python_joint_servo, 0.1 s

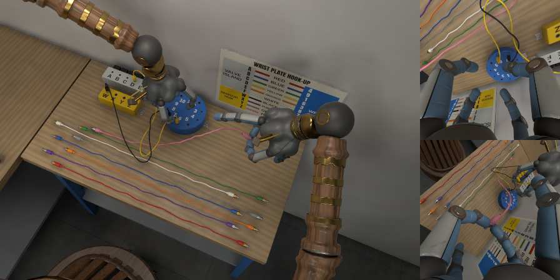R joints 54 62 -66 96 95 -99 23, 677 -231 349, -10 56 -82, 96 26 6, 7, tips 0 -13 162, 116 0 177, 0 14 163, -117 0 177. L joints 30 100 -118 102 89 -49 10, 700 66 209, 14 -16 -98, -46 86 -20, 77, tips 0 49 179, 47 0 179, 0 -48 179, -48 0 179. Torso joints 511. Base. Camera 214 -379 1243, 39 23 -89, 59 -81 5
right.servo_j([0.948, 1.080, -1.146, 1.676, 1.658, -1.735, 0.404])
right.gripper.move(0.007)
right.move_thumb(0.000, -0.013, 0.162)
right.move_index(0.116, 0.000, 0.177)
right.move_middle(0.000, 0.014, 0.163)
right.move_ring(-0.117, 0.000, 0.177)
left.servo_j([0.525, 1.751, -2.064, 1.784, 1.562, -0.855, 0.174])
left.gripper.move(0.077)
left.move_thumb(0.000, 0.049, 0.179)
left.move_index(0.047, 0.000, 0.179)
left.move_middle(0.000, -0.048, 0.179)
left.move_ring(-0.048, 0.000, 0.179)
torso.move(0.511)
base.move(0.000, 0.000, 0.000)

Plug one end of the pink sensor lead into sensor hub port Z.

right.servo_j([0.938, 1.101, -1.073, 1.648, 1.773, -1.744, 0.364])
right.gripper.move(0.000)
right.move_thumb(0.000, -0.005, 0.156)
right.move_index(0.117, 0.000, 0.177)
right.move_middle(0.000, -0.001, 0.152)
left.servo_j([0.545, 1.748, -2.052, 1.813, 1.544, -0.821, 0.050])
left.gripper.move(0.080)
left.move_thumb(0.000, 0.050, 0.179)
left.move_index(0.050, 0.000, 0.179)
left.move_middle(0.000, -0.049, 0.179)
left.move_ring(-0.049, 0.000, 0.179)
